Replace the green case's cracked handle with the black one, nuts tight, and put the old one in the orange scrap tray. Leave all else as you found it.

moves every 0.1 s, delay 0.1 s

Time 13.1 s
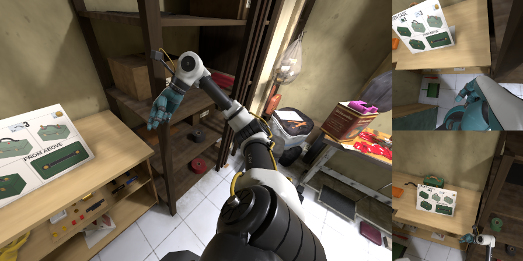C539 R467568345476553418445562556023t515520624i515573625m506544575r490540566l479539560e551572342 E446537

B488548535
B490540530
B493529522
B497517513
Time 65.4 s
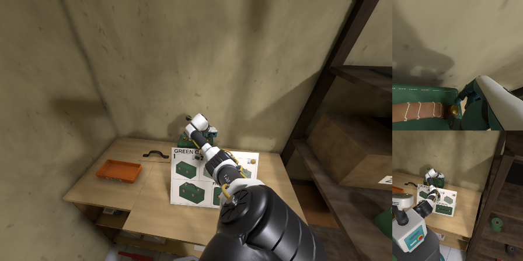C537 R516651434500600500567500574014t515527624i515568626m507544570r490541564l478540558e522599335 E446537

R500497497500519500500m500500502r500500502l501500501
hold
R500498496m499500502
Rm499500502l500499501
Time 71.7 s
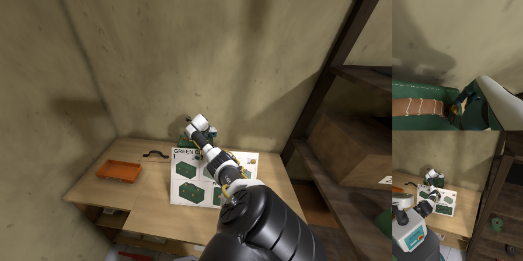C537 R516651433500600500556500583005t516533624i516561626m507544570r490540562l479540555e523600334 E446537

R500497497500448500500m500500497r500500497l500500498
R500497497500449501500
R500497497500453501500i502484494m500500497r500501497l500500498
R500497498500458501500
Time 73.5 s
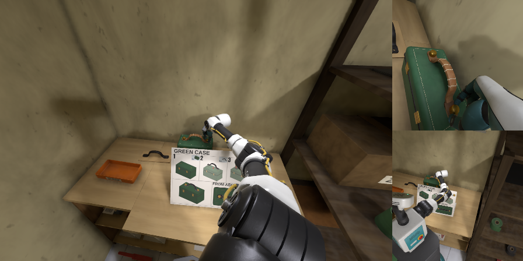C537 R516651433500600499451501587010t515530624i515565626m507545563r490542556l478541551e547590336 E446537

R500497498500536500500m500499508r500499506l501499505
R499498499500541500500
R499498499500545500500i500499500r500500502l500500502
R499499499500551500500m500500502r500500502l500500502
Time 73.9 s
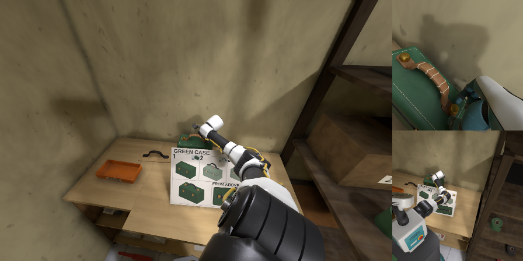C537 R516650433500600500498500600015t515527624i515568625m507543570r490541562l479540556e546596333 E446537

R499498499500554500500m499500502r500500502
R498499498500546499500r500500502
R498498497500535499500m500500502r500500502l500500502
R500499497500528499500m500500502
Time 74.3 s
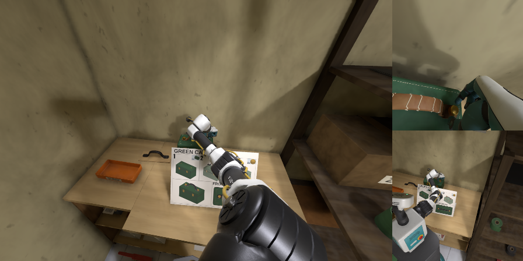C537 R516650434499600500558500581014t515526624i515568625m506543572r490540564l478540558e527600334 E446537

R501498497500526499500
R500498497500521500500r500500501
R499497497500512500500
hold
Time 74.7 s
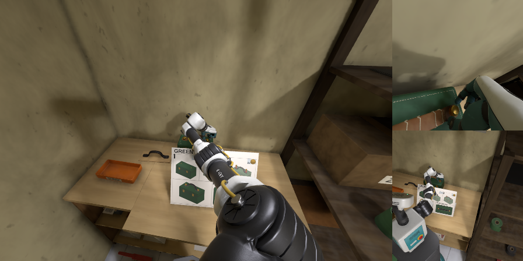C537 R516651434499600500581500559014t515526624i515568625m506543574r490540566l478540559e512593338 E446537

hold
R501498496
hold
hold
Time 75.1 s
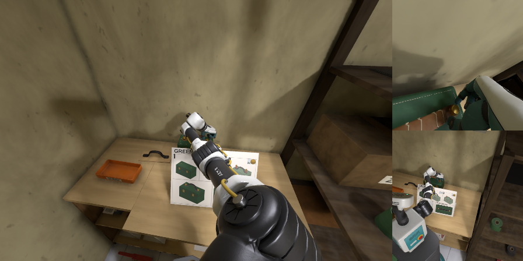C537 R516651434500600500582500558014t515526624i515568625m506543574r490540566l478540559e509592339 E446537

Rt500504500i500496500
Ri501495500
R501497497500499500500t501505499i501495499m500500499r500500499l501500500
Rt500503500i500497500m500500501r500499500
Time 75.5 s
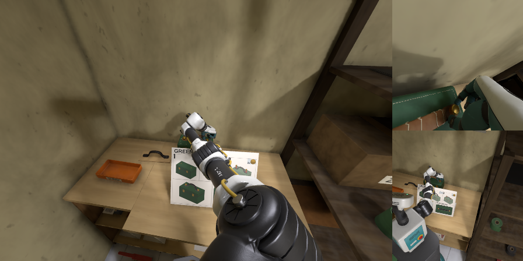C537 R516651434500600500581500558009t515530624i515564625m506543574r490540566l478540559e510592338 E446537

Rt500503500i500497500r500499500
R500497498500498500500t500499500i499501500
R501497498500490500500t501504499i501496499m500501499r500501499
R501497498500480500500t501510497i501491497m500500497r500500497l500500497
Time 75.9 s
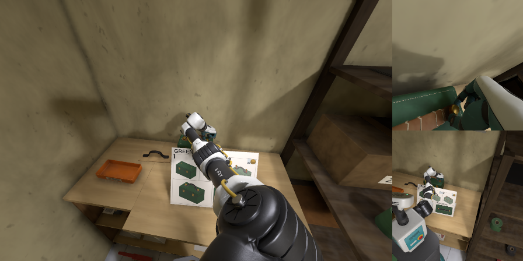C537 R516651434500600500580500560008t515531624i515563625m506543575r490540566l479540559e510592338 E446537

R501498497500474500500t501512496i502488496
R501498497500472500500m500500497r500500497
R501497497500465500500t500512496i502489496m500500497r500500497l501501498
R500497497500453501500i502489497m500500497r500500497l501501498
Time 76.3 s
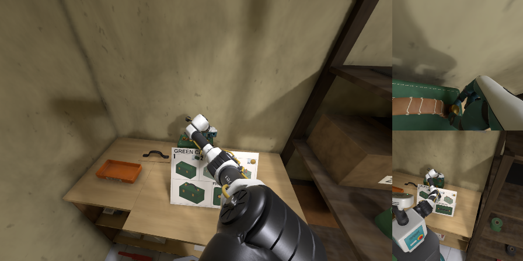C537 R516651433500600500555500584005t516533623i516561624m506543571r490540563l479540556e524600334 E446537

R500497497500448501500m500500497r500500497l501501498
R500497497500449501500m500500497r500500497l500500498
R500497498500454501500
R500497498500459501500t499510497i501487495m500500497r500501497l500500498
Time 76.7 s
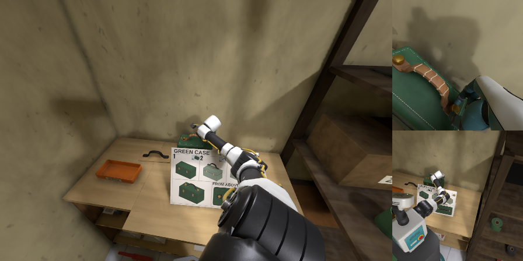C537 R515651433501600499493501600004t516534623i516563625m507544567r490540559l479541554e544598332 E446537

R500497498500464501500
R500498498500466501500m500500497l500501498
R500497498500470501500
R500497498501481501500i502487496m500501498r499501499
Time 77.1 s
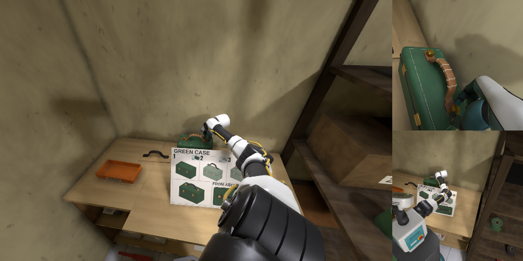C537 R515651433500600499447501585005t515533623i515562624m507544564r490541557l479541552e548591335 E446537

hold
hold
Ri502488497r500502499
hold
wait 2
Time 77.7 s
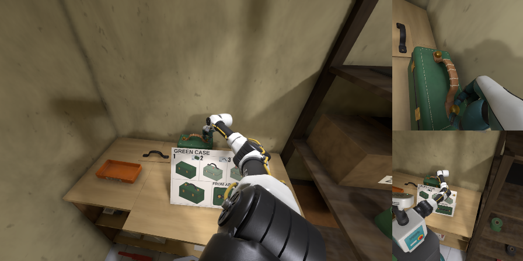C537 R516651434500600500438500578005t515533623i516561625m507545563r490543556l478542551e546589337 E446537

R499497498
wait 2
Rt501511497i502490497
R499498498500502500500t500505499i500495499
R500498498500513499500t500499500i500501500
R500498497500524499500t500498500i500503500
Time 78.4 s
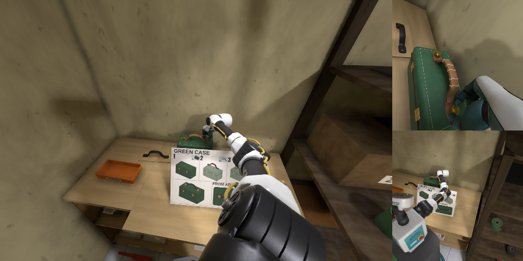C537 R515651434499600500439500579006t515532624i516561625m507545563r490543556l478542551e545589337 E446537

R500498497500531500500t500497500i500504500
R499498498500534500500
R499498498500539500500
R499498498500543500500t500498500i500501500m500499504r500499504l500500502
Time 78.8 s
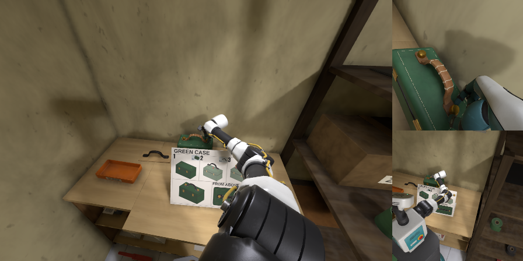C537 R515650434500600500470500596011t515529624i516565625m507545563r490543556l478542551e548594334 E446537

R499498499500548500500i499502500m500498507r500499503l500499503
R499499499500554500500t500498500m500498507r500498507l501498506
R499499498500551499500m500500503r500499504
R498499497500540499500m500500502l500500503
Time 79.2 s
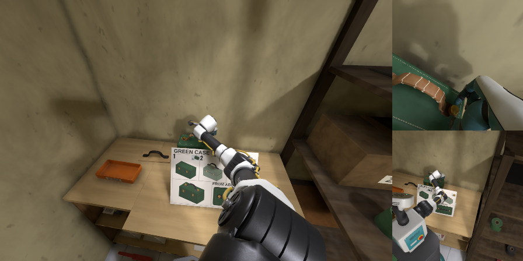C537 R516650434499600500532501595013t515527624i515567625m507542569r490542559l478540554e535600333 E446537

R499498498500529499500m500500502r500500502l500500502
R500498497499525499500r500500502l500500502
R501498497499524499500m500500502r500500502
R499498497500518500500m500500502r500500502
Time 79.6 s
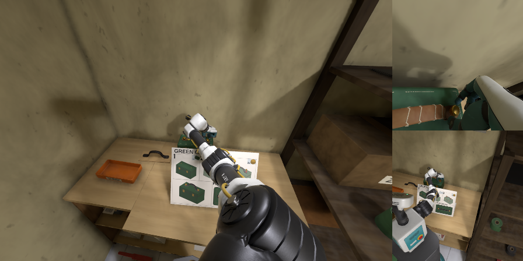C537 R516651434500600500571500570013t515527624i515568625m507542571r490541563l479540558e517597336 E446537

Rl500499501
Rm499501502
R502497496r500499501
hold
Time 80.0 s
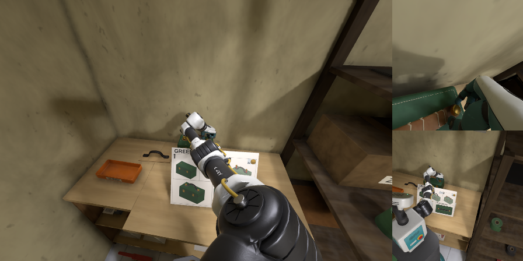C537 R515651434500600500581500558013t515527624i515568625m507542573r490541565l478539559e509590339 E446537

Rm500501501
hold
Rt500507500i501492500
Rt500501500i500498500
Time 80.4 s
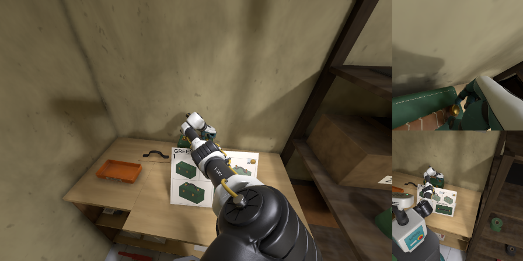C537 R516651434500600500581500558014t515527624i515568625m506543574r490540566l478539560e509591339 E446537

hold
Rt500503500i500495500
R501498496500499500500t500503500i500496500
Ri500495500
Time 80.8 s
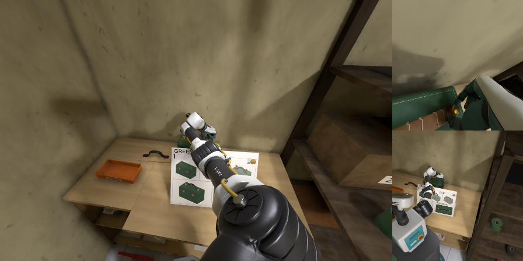C537 R516651434500600500581500558008t515530624i515563626m506544574r490540566l478539560e509591339 E446537

R501498497500496500500i500500499
R501497497500488500500t500504499i501493498m500500499r500500499
R501497497500480500500t501509497i502488496m500500497r500500497l501501498
R501497497500474500500t502514496i503484495
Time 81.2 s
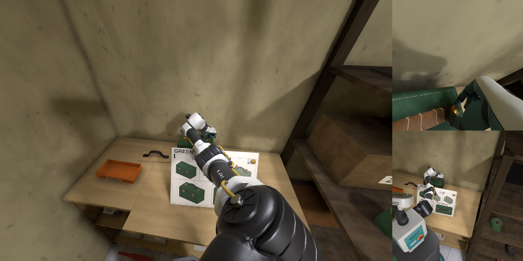C537 R516651434500600500575500566006t515531624i515562625m506544574r490540566l478539560e513594337 E446537

R500497498500473501500t501513496m500500497r500500497l501501497
R500497498500464501500m500500497r500500497
R499497498500453501500m500500497r500500497l500500498
R499497497501447500500m500500497r500500497l500500498
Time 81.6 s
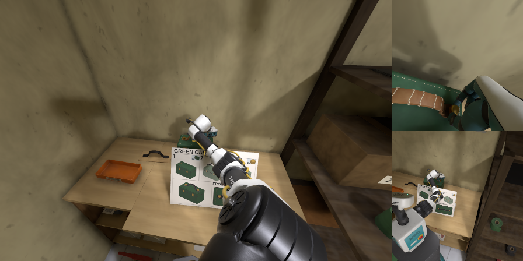C537 R516651434500600499541501591005t516532624i516561625m506544570r490540562l479540556e529600334 E446537

R499497497501450501500t500512496m500500497r500500497l500500498
R499497497500454501500
R499497498500460501500m500500497r500501497l500501498
R500497498500464501500
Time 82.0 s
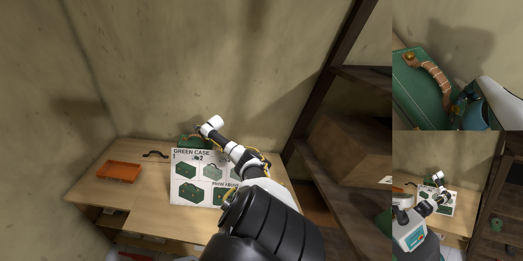C537 R515651433501600500477500597005t515533623i516561625m506544567r490540559l479540554e546596332 E446537

R500497498500467501500t502511497m500500497l500501498
R500497498500472501500
R500497498500484500500t502512497m500501498r499501499l500501498
R500497497500494500500
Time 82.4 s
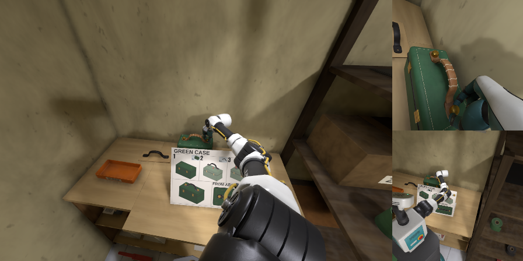C537 R515651434500600500440500580005t515532624i516560625m506544564r490541557l478541552e546590336 E446537

hold
Rt502513496r500502499
Rt501511496i501488496r500501500
Rt500505499i500495499
R500498497500501500500t500499500i500501500r500499500
R500498497500510500500t500497500i500503500r500499500
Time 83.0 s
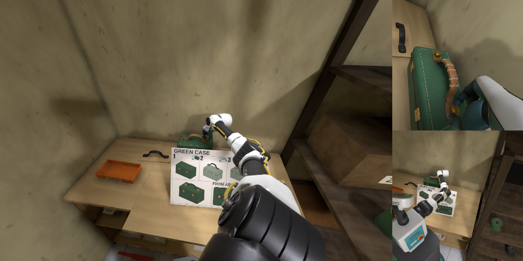C537 R515651433500600500438500579007t515532624i515561626m506545563r490542556l478542551e546589337 E446537

R500498497500522500500t500495500i500504500
R500498497500530500500i500504500
R500497498500533500500t500498500
R499498498500537500500t500499500m500500502r500500503l500500502
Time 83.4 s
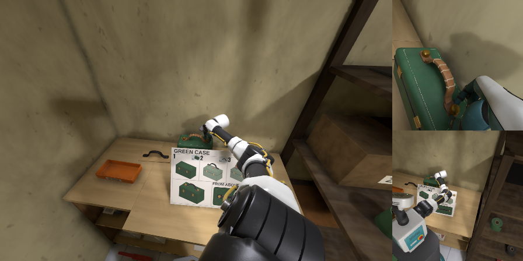C537 R515651433500600499463500593013t515527624i516566626m506545563r490542556l478542551e549592334 E446537

R499498498500542500500m500498507r500499504l500499503
R499499499500547499500i499501500m500498508r500499508l501498506
R499498499500553499500m500498505r500499506l500499503
R498499499500553499500m500499503l501498504
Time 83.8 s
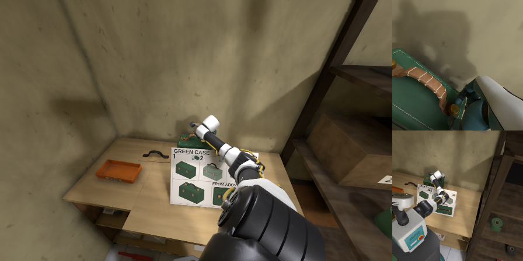C537 R516651434500600499519501598013t515527624i515567626m507543570r490540562l478540555e542598332 E446537

R498498498500542499500m500500502r500500502l501499503
R499498498500531499500m500501503r500500502
R500498497500526499500m500501502l500500502
R500498497500525500500
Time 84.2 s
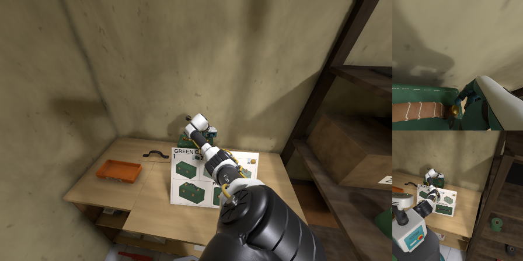C537 R516651434500600500567500574014t515527624i515568626m507543573r490540565l479539558e522599335 E446537

R499498497500519500500m500501501
R500497497500510500500
hold
hold
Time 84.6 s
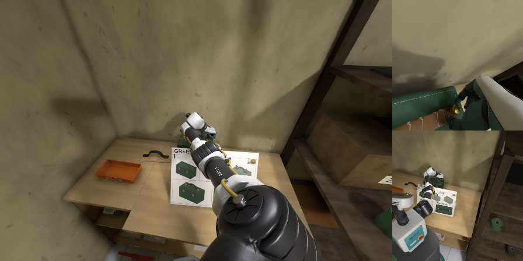C537 R516651434499600500581501558014t515527624i515568626m507544574r490540566l478539559e509591339 E446537

hold
hold
R501497496
hold
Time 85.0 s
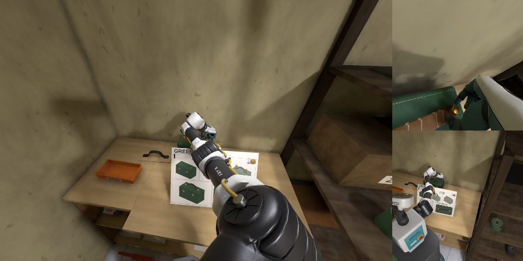C537 R516651434500600500581500558014t515527624i515568626m507544574r490540566l478539559e509591339 E446537

hold
hold
Rt500506501i500494500
Rt500509501
Rt500505500i500494500
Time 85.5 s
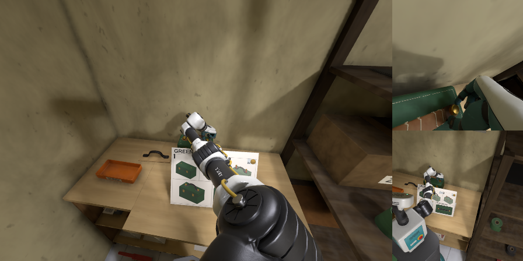C537 R516651433500600500581500558011t515529625i515565626m507544574r490540566l478539559e510592338 E446537

Rt501504499i501495499
R501498497500499500500t501506498i501493498r500500499
R501498498500497500500t501512496i502488496m500500497r500500497l501501498
R501498498500489500500t501515495i502485495
R501497498501481500500i502486495m500500497r500500497l501500497
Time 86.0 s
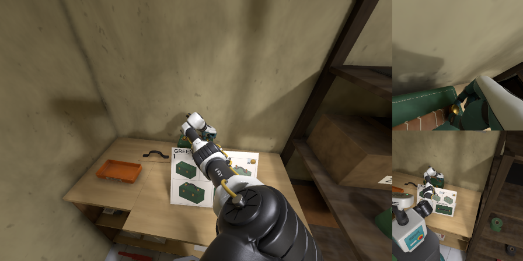C537 R516651433500600499580501559006t515532625i515561625m507544573r490540565l479539559e510592338 E446537

R501497497501474500500t501515495m500500497r500500497l500500498
R501497497500472500500m500500497l500500498
R501497498500464500500m500500497r500500497l500500498
R500497498500453500500
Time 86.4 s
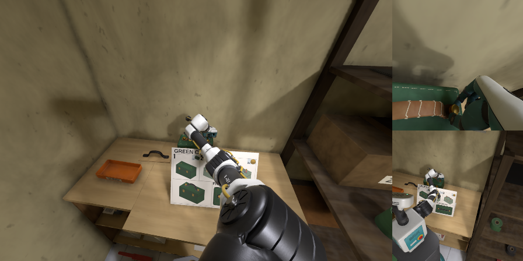C537 R516651433500600500560500580005t515533624i515561625m507544569r490540561l479540556e524600334 E446537

R500497498500447500500m500500497r500501497l500501498
R500497497500450501500
R500497498500453501500m500500497r500501498l500501498
R500497498500459501500
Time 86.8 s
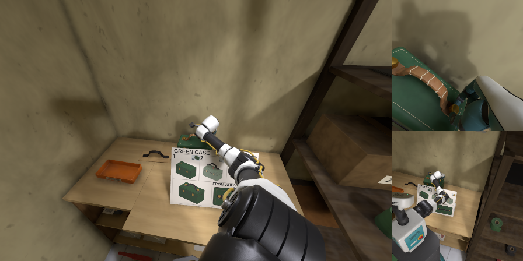C537 R516651433501600500501500600005t515533624i515562625m507544566r490541558l479541553e544598332 E446537

R500497498500463501500t500513496m500500497r500501498l500501498
R500497498500467501500
R500497498500471501500
R499497497500482501500i503484495m499501500r499501499
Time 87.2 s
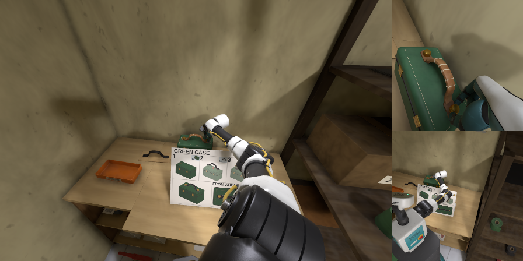C537 R516651433500600499452501588005t515534624i515562625m507544563r490542556l478542551e548591335 E446537

R499497497500492500500
hold
hold
hold
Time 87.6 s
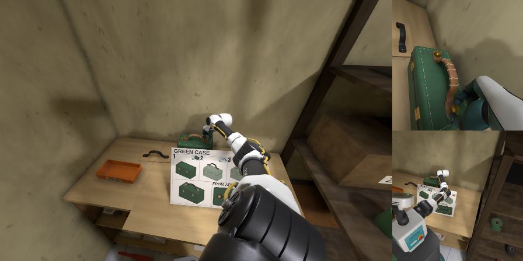C537 R516651433500600500438500578005t515533624i516561625m506545563r490542556l478542551e545589337 E446537

hold
Rt501509498i501490497
R500497497500503500500t500502499i500498499
R500498497500513500500t500499500i500502500
R500498497500524500500t500497500i500504500
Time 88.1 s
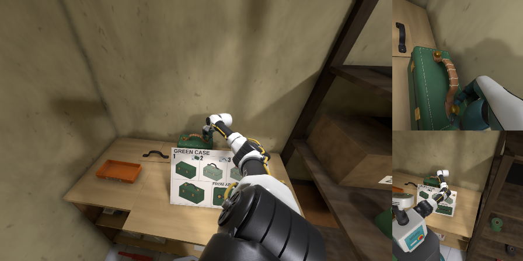C537 R516651433500600499439500579006t514533624i516562626m506545563r490542556l478542551e546589337 E446537

R500497497501531500500t501494500i500505500m500500501r500500501l500500501
R500497498501534500500i499505500m500498504r500500503l501498503
R500498498500539500500i499502500m500497505r500499503l500499503
R499499499500542500500m500500505r500498507l501498505
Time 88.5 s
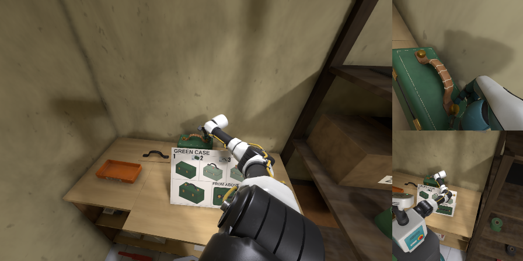C537 R516650433500600500471500596014t515528624i516567626m506545564r490542557l478541552e549593333 E446537

R499498499500548500500m500500503r500499504l500499503
R499498499500554499500m500500503
R499498498500552499500m500500502r500500502l500500502
R498499498500540499500m500500502
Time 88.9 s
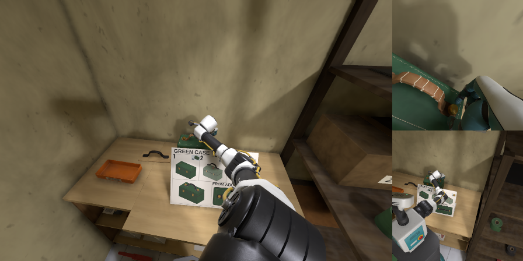C537 R516650434499600500533500594015t515526624i515568626m506543569r490541562l478539556e536600333 E446537

R499499498500530499500m500500502r500500502
R500498497500526500500m500500502r500500502l501500502
R500498497500525500500m500500502
R500498497500517500500m500500502
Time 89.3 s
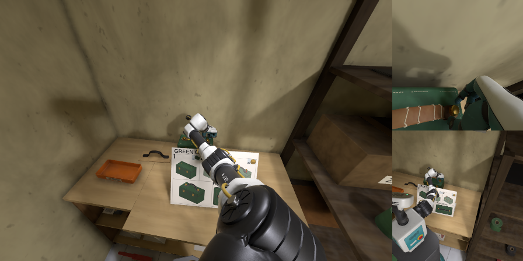C537 R516651434500600500572500569014t515526624i515568626m506543571r490541564l478539558e517597336 E446537

Rr500500501
Rm500501502
hold
hold
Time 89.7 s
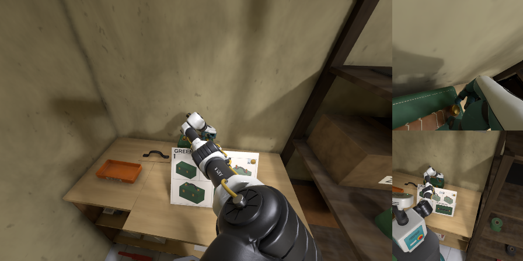C537 R516651434500600500582500558014t515526624i515568626m506543573r490540566l479539560e510591339 E446537

R501497496t500510500i500494500
hold
Rt500504500i500494500
Rt500499500i501494500
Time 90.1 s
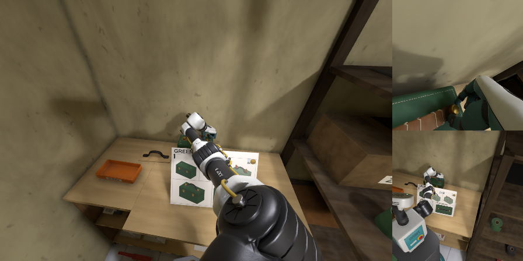C537 R516651433500600500582500558007t515532625i515564626m506544574r490540566l479539560e510592338 E446537

R501497497500499500500t501504499i501495499
R501497497500497500500t501511497i501491497m500500497r500500498l500500498
R500497497500489500500t501517495i502487495r500500497
R501497497500480500500i502487495m500500497l501500497
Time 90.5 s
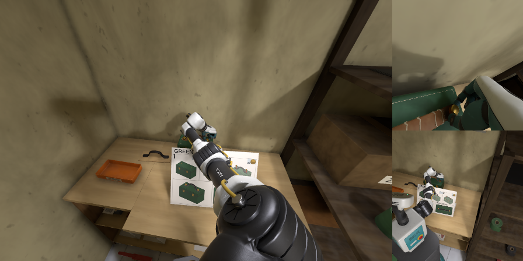C537 R516651433500600500581500559006t515532625i516561626m506544574r490540566l479539559e511593338 E446537

R501497498500474500500i502486495m500500497r500500497
R501497498500472500500m500500497r500500497l501501497
R500497498500463500500m500500497
R500497498500451500500m500500497r500500497l500500498
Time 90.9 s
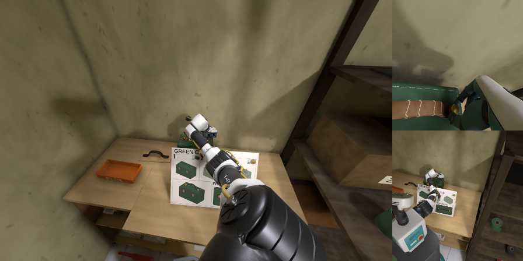C537 R516651433500600500560500580005t516533624i515561625m506544570r490540562l479540556e524600334 E446537

R500497497500447501500m500500497l500500498
R500497497500450501500m500500497r500501497l500500498
R500497498500454501500
R500497498501459501500t500513496i503484495m500500497r500501498l500501498
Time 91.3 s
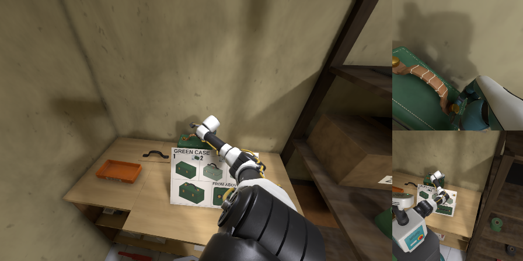C537 R516651433501600499499501600004t516534624i515563626m507544566r490540559l479540553e544597332 E446537

R500497498500464501500
R500497498500467501500
R499497498500472501500t500512496m500501499r500501499l500501499
R499497498500483501500
